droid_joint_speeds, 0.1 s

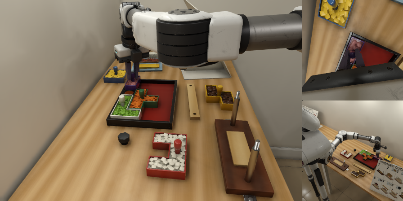R joints -33 89 92 88 -87 -80 -15, 819 -134 62, 11 -9 -99, -66 -75 0, 17. Torso joints 670. Base. Camera 469 554 407, 33 -80 -51, -93 -36 -4

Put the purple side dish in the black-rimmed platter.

[0.03, -0.04, 0.02, -0.04, 0.03, 0.03, 0.01, 1.00, 0.000, 0.000, 0.000, 0.00]
